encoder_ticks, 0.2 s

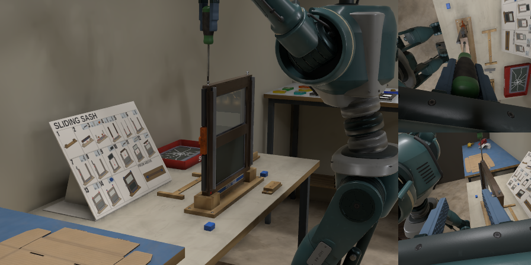R joints 123 106 -107 116 164 -85 -71, 277 -297 484, -2 98 -21, 100 2 0, 56. L joints 145 34 -111 103 135 -94 129, 365 133 524, 0 1 -100, 92 -39 0, 29. Torso joints 428. Base. Camera -308 1478 558, 45 -87 -21, -89 -46 0
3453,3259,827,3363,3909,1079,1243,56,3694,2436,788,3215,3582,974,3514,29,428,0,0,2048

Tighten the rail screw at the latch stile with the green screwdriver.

3453,3258,826,3363,3909,1080,1243,56,3690,2437,786,3219,3579,978,3515,0,427,0,0,2048
